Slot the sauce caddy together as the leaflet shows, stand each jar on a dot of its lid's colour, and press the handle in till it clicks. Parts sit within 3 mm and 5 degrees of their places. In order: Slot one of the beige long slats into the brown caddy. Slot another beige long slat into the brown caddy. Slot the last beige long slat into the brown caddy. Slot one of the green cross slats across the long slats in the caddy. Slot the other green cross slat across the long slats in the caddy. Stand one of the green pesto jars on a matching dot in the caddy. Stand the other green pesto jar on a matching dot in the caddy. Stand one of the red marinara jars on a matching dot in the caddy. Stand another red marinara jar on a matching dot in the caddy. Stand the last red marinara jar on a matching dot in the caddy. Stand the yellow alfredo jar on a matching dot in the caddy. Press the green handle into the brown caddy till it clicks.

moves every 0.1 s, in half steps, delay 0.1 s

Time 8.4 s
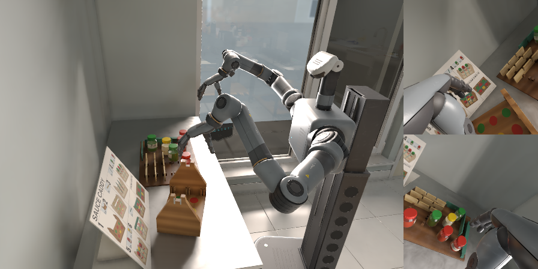C526 R512614597500600500400500504096t517487622i529606624m506607625r482607621e606597641 L495625475500600500600500496096t517513622i529394623m506393625r482393621e565624411

hold
B500500504
B501500515
B503500531
R498500495 L500500496 B504500547
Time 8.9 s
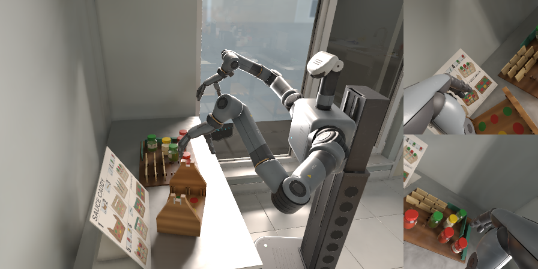C526 R511614595500600500400500503096t517487622i529606624m506607625r482607621e604597641 L496625473500600500600500497096t517513622i529394623m506393625r482393621e566624410

L499502493 B505500559
B506500567
R501498498 B506500571
L503500499 B506500573
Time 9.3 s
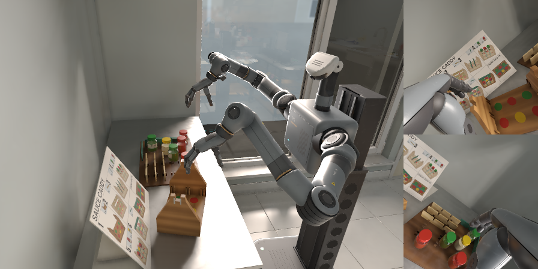C526 R496614569500600500401500484096t517487622i529606624m506607625r482607621e582597633 L504625446500600500599500516096t517513622i529394623m506393625r482393621e583624399

B506500571
B506500566
B506500558
L499498502 B505500547
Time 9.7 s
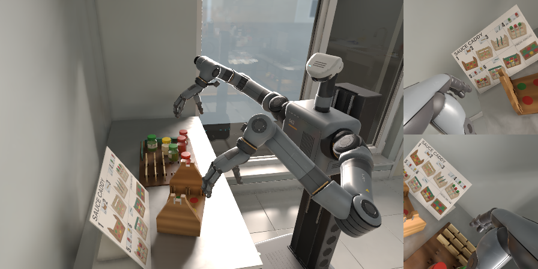C526 R485613538500600500407500464096t517487622i529606624m506607625r482607621e556597618 L519625419500600500593500536096t517513622i529394623m506393625r482393621e606624389

L499498504 B503500533
R500500504 B501500517
L500498504
R501500507
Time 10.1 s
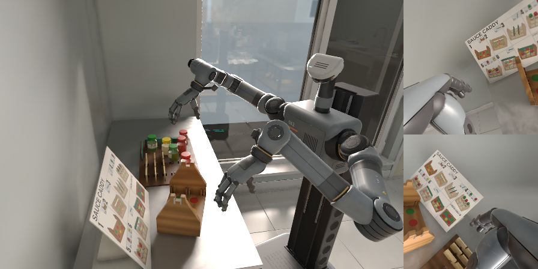C526 R483614524500600500410501456096t517487622i529606623m506607625r482607621e544597609 L526625409500600500590500544096t517513622i529394623m506393625r482393621e618624386

R500500504 L499500504
hold
hold
hold
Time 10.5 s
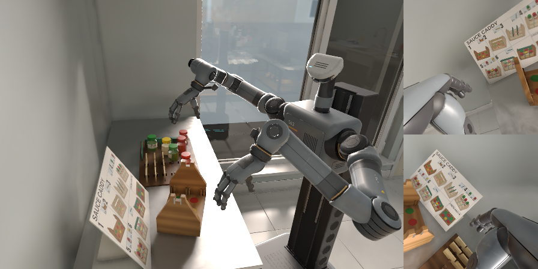C526 R483614526500600500410500456096t517487622i529606623m506607625r482607621e545597609 L526625410500600500590500544096t517513622i529394623m506393625r482393621e618624387

hold
L500498500
hold
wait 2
Rr501492501
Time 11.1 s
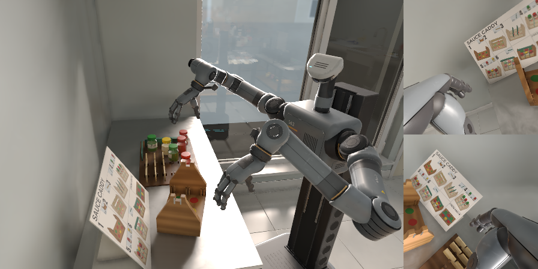C526 R483614526500600500410500456096t517487622i529606623m506607625r482607621e545597609 L526625410500600500590500544096t517513622i529394623m506393625r482393621e618624387

Rr503463497
Rr505438472
Rr504448451
Rr501475456
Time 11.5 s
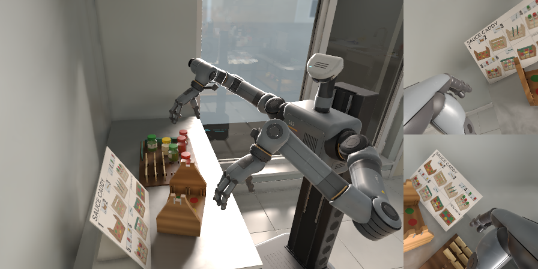C526 R483614526500600500410500456096t517487622i529606623m506607625r487552605e545597609 L526625410500600500590500544096t517513622i529394623m506393625r482393621e618624387

Rr500495477
Rr500498492
Rr500500495
hold
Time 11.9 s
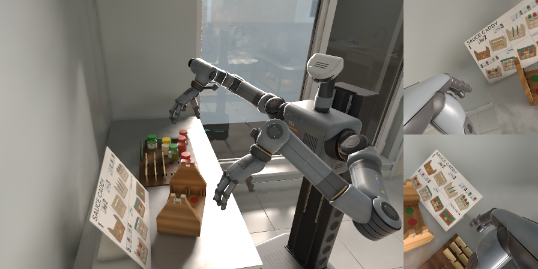C526 R483613526500600500410500456096t517487622i529606623m506607625r487539570e545597609 L526625410500600500590500544096t517513622i529394623m506393625r482393621e618624387

R501500496498500499500r500501498
R502502490496502500500
R500502483491502501500e504494501
R501502477487502501500e507488503
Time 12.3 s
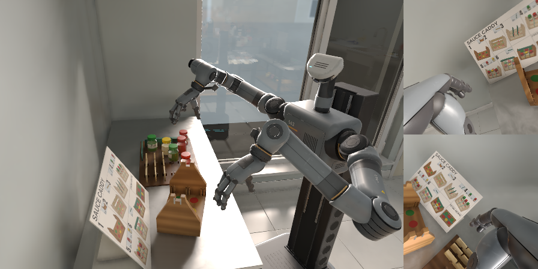C526 R483614524500600498410499457096t517487622i529606623m506607625r487540567e544597609 L526625410500600500590500544096t517513622i529394623m506393625r482393621e618624387

R503502471483504500500e506490502
R505504465479504498500e507494505
R507506462473506498500e511488504
R508504458469508496500e514488508
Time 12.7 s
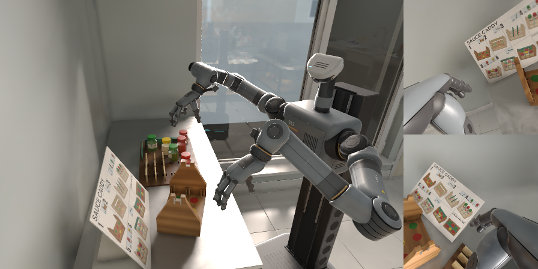C526 R484615517501599484409494460096t517487622i529606623m506607625r487540567e545595610 L526625410500600500590500544096t517513622i529394623m506393625r482393621e618624387

R510502454465508495500e512490507
R512500453461510491500e516486509
R515500452456512487500e517484507
R514494454450514484500e520482508
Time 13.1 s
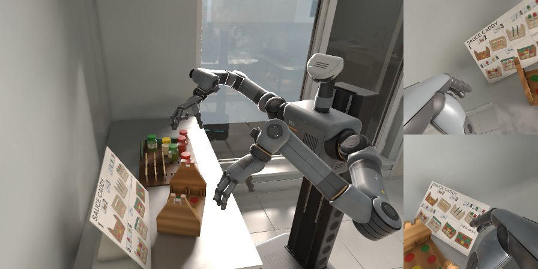C526 R486615506504591458405490469096t517487622i529606623m506607625r487540567e548593611 L526625410500600500590500544096t517513622i529394623m506393625r482393621e618624387

R513488456447516483500e522484511
R513482462442518479500e522488511
R511478472438520473500e525488512
R506472481433522469500e528484511
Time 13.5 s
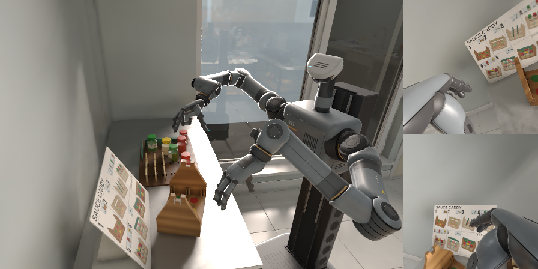C526 R489611496508566425401495485096t517487622i529606623m506607625r487540567e552590613 L526625410500600500590500544096t517513622i529394623m506393625r482393621e618624387

R501464492427524466500
R494450504419528461500
R482428519406532445500
R467402528391530428500
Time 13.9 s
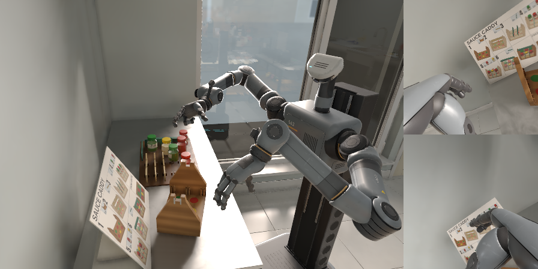C526 R488600494502513401402520501096t517487622i529606623m506607625r487540567e558587615 L526625410500600500590500544096t517513622i529394623m506393625r482393621e618624387

R453394531389526417500
R446400532394518414500
R443412535399514414500
R442426537399510414500
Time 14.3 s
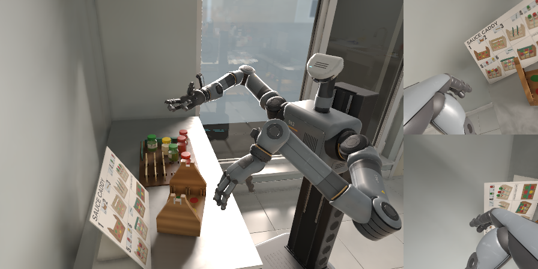C526 R479578501475451417425565485096t517487622i529606623m506607625r487540567e559586615 L526625410500600500590500544096t517513622i529394623m506393625r482393621e618624387

R442442541399510414500
R441458545399510414500
R443478544401510415500
R449492542400510417500e487498490
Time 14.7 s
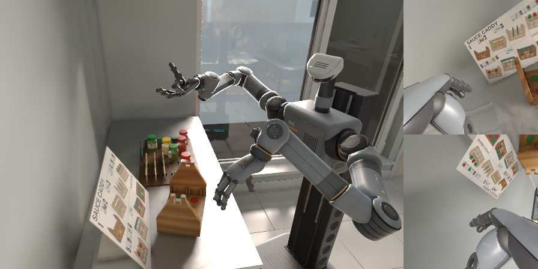C526 R462564513425440473474565428096t517487622i529606623m506607625r487540567e555588614 L526625410500600500590500544096t517513622i529394623m506393625r482393621e618624387

R455506536402510417500e489494491
R465514529405512419500
R471528525407514420500
R478532521410518423500
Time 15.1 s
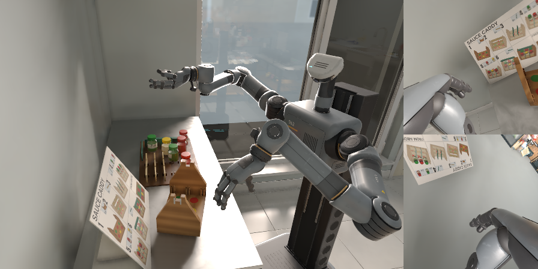C526 R452568521401491508491509401096t517487622i529606623m506607625r487540567e553587612 L526625410500600500590500544096t517513622i529394623m506393625r482393621e618624387

R486534518416522425500
R495538513422522426500
R501540509428524428500
R505544509437528432500
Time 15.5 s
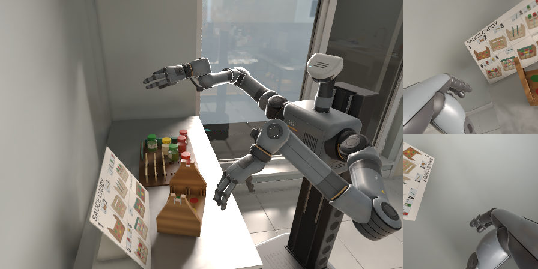C526 R450578525415552510466461414096t517487622i529606623m506607625r487540567e550587611 L526625410500600500590500544096t517513622i529394623m506393625r482393621e618624387

R511550509446530435500
R516554513460532439500e496494494
R521556517472532441500
R525556519480528447500
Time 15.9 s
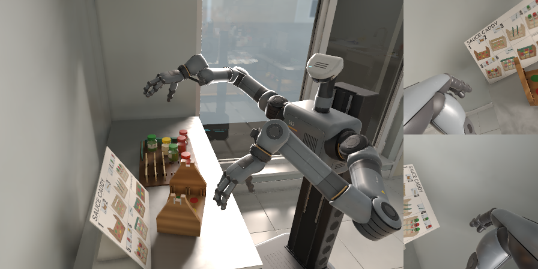C526 R453589527446584501433458440096t517487622i529606623m506607625r487540567e549587609 L526625410500600500590500544096t517513622i529394623m506393625r482393621e618624387

R527556519489526452500
R529548520496522457500
R527540518500518463500
R524530514500514472500
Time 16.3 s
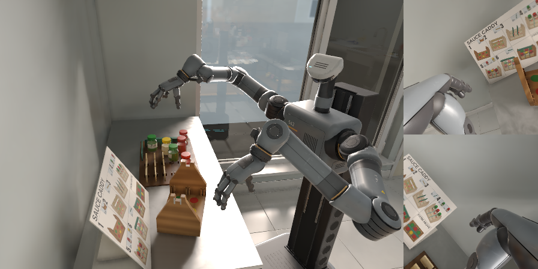C526 R461602531483599499410484460096t517487622i529606623m506607625r487540567e548587608 L526625410500600500590500544096t517513622i529394623m506393625r482393621e618624387

R520524510500510478500
R516516509500508483500
R511510504503506488500
R506504502502502494500
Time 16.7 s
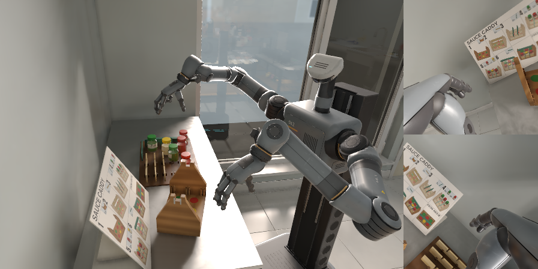C526 R466607534499600500406499467096t517487622i529606623m506607625r487540567e547587608 L526625410500600500590500544096t517513622i529394623m506393625r482393621e618624387

hold
hold
R496518499500504500500t500502501i500498501m500498500
R491538494500506500500t500507502i499493501m500492500
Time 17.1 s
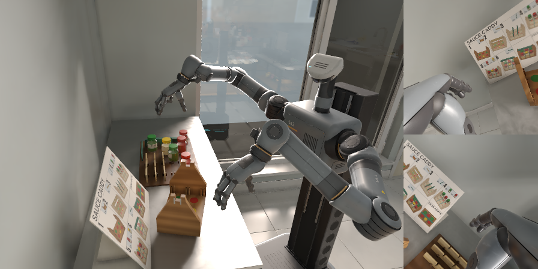C526 R466608534500600500405500468096t517487622i529606623m506607625r487540567e547587608 L526625410500600500590500544096t517513622i529394623m506393625r482393621e618624387

R487558490500510500500t500511501i499489501m500488500
R485570490500512500500t500510501i499488500m500488500
R486572488500512500500t500512500i499489500m500488500
R487566490499512502500t500512500i499488500m500488500e491510496
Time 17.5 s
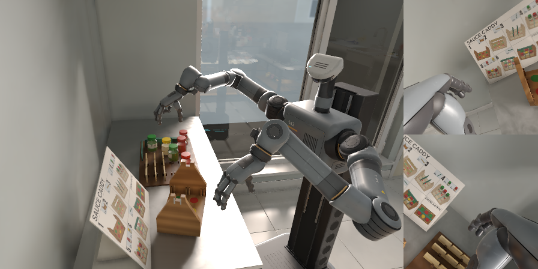C526 R464619532500600500403501474080t517498624i528594625m506595625r487540567e545589607 L526625410500600500590500544096t517513622i529394623m506393625r482393621e618624387

R490552492499508502500t500511500i499488500m500488500e493502495
R493538495500506500500t500511500i499489500m500488500e493504495
R497518497t500511500i499488500m500488500
R498506499t500510500i499488500m500488500
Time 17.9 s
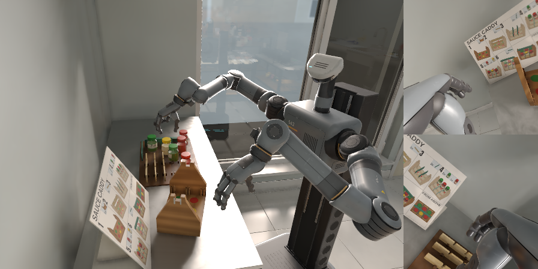C526 R461631530500600500402500481048t517513624i526577625m506578625r487540567e543590606 L526625410500600500590500544096t517513622i529394623m506393625r482393621e618624387

Rt500509500i499488500m500488500
Rt500510500i499494500m500495500
Rt500506500i500498500m500498500
Rt500509498i499493498m500494498r500500499
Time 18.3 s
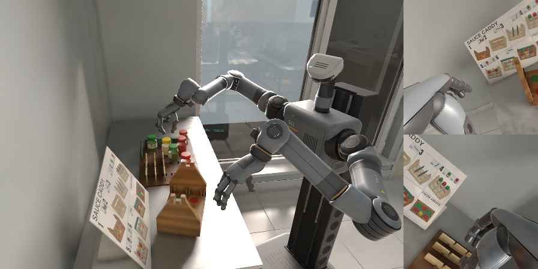C526 R461631530500600500402500481024t517525624i525565625m506566625r487540567e543591606 L526625410500600500590500544096t517513622i529394623m506393625r482393621e618624387

Rt500501500i500498500m500497500r500500499
Rt500505499i500497499m500498499
R495510502t501517495i499493498m500493497r500500498
R482528508t500501500i500501500m500499500r500500501
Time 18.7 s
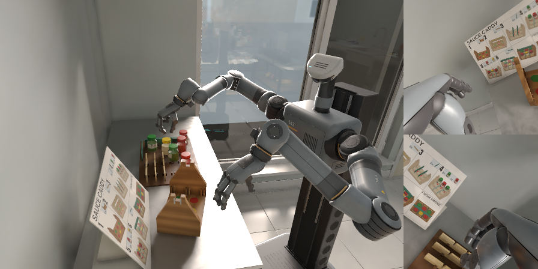C526 R461631530500600500402500481014t517531623i525561624m506562624r487540566e543591606 L526625410500600500590500544096t517513622i529394623m506393625r482393621e618624387

R465550512i500504501m500503501r500500501
R452566517m500505502
R445578519
R442582522
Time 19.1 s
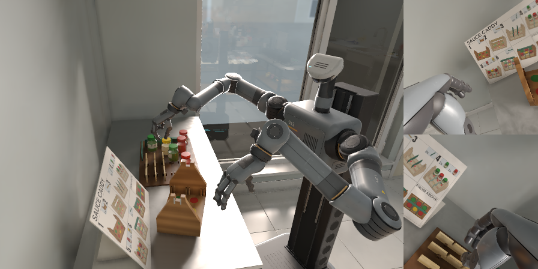C526 R453643533501600500402501481015t517531623i525563624m506563624r487540567e540594605 L526625410500600500590500544096t517513622i529394623m506393625r482393621e618624387

R442586522
R440584521499498502500
R442582522
R444576521
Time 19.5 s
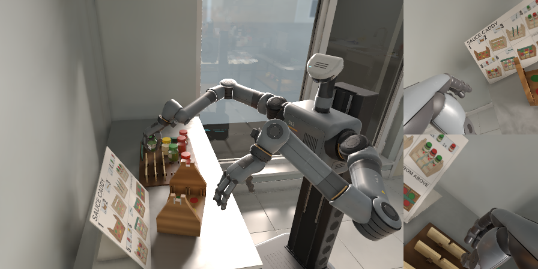C526 R440661538501600500402501480016t517531623i525563624m506564624r487540567e535601601 L526625410500600500590500544096t517513622i529394623m506393625r482393621e618624387

R455564516
R467550513
R477530508e491508485
R490512503501500503500e496502494
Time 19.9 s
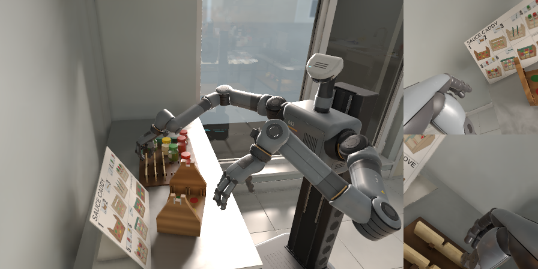C526 R431674541501600500402501480016t517531623i525563624m506564624r487540567e530609595 L526625410500600500590500544096t517513622i529394623m506393625r482393621e618624387

hold
hold
hold
R501512503
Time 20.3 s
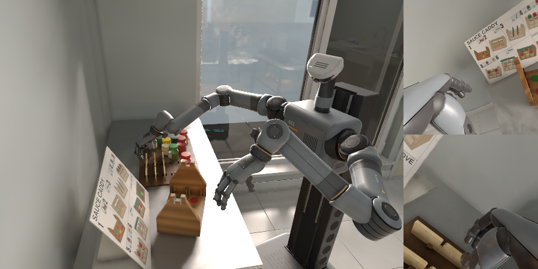C526 R430675541500600500402500480016t517531623i525563624m506564624r487540567e530609594 L526625410500600500590500544096t517513622i529394623m506393625r482393621e618624387

R501526503
R501534503
R499534502
R500532500
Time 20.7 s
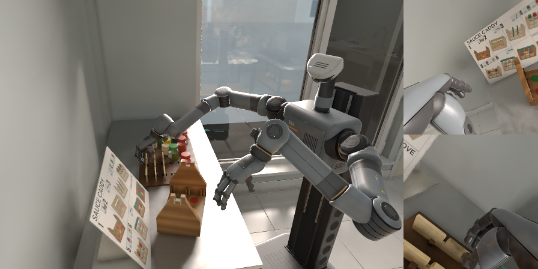C526 R430680541500600500402500480016t517530623i525563624m506564624r487540567e529611594 L526625410500600500590500544096t517513622i529394623m506393625r482393621e618624387

R500528500
R500516500
hold
hold
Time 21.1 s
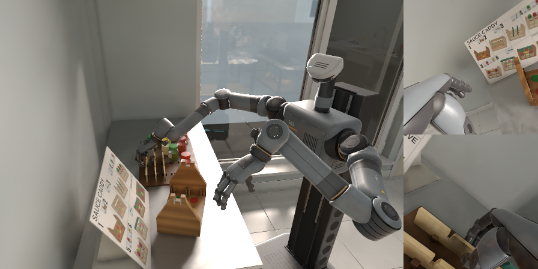C526 R430685541500600500402500480016t517530623i525563624m506564624r487540567e529613593 L526625410500600500590500544096t517513622i529394623m506393625r482393621e618624387

hold
Rt500504500i500496500m500496500
R500500500
Rt500504500i500496500m500495500
Rt500503500i500496500m500495500
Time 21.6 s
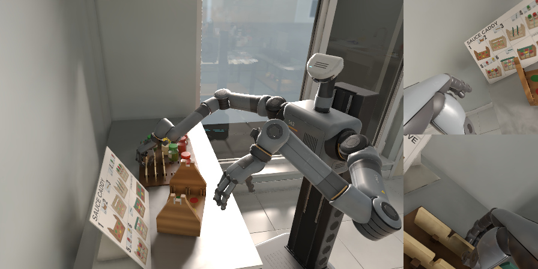C526 R430685541500600500402500480010t517534623i525560624m506560624r487540567e529613593 L526625410500600500590500544096t517513622i529394623m506393625r482393621e618624387

Rt500503500i500496500m500495500
Rt500503500i500495500m500495500
Rt500499500i500495500m500497500
Rt500501500i500499500m500499500
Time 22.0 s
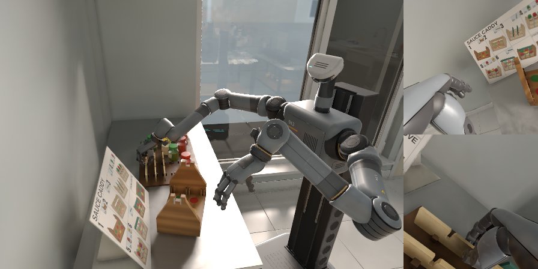C526 R430685541500600500402500480004t517535624i524555625m506555625r487540567e529613593 L526625410500600500590500544096t517513622i529394623m506393625r482393621e618624387

Rt501508498i500498499m500498499r500500499
Rt501515495i500496498m500495497r500500497
Rt502517494i500494497m500493496
Rt502515495i499493497r500500497
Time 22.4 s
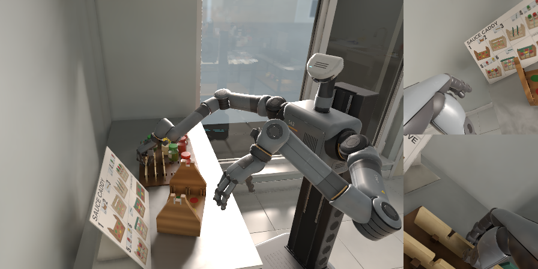C526 R430685541500600500402500480001t517537623i524555625m506555625r487540565e529613593 L526625410500600500590500544096t517513622i529394623m506393625r482393621e618624387

R500490500i499492497m500492496r500500497
R500472500r500500497
R504454495r500500497
R509442484
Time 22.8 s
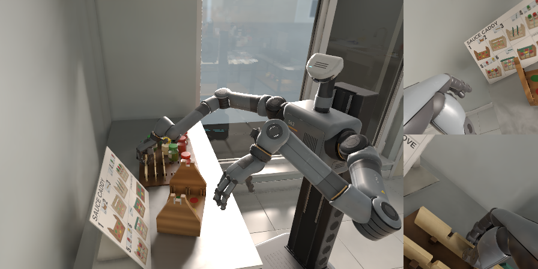C526 R430683541500600500402500480001t517537623i524555624m506555624r487540561e529612594 L526625410500600500590500544096t517513622i529394623m506393625r482393621e618624387

R520442465r500501497
R534448438500502500500e499478497
R543452420e494478489
R548454414r500501499
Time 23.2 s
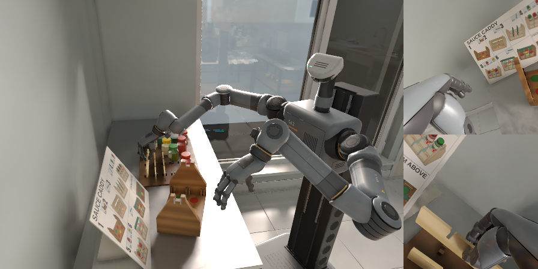C526 R436670532499600500402499481001t517537623i524555625m506554624r487541558e530608595 L526625410500600500590500544096t517513622i529394623m506393625r482393621e618624387

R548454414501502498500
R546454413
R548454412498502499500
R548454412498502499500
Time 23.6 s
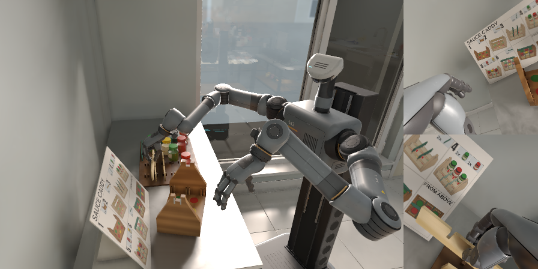C526 R446660513500600500402500482001t517537623i524555625m506554624r487542557e527605590 L526625410500600500590500544096t517513622i529394623m506393625r482393621e618624387

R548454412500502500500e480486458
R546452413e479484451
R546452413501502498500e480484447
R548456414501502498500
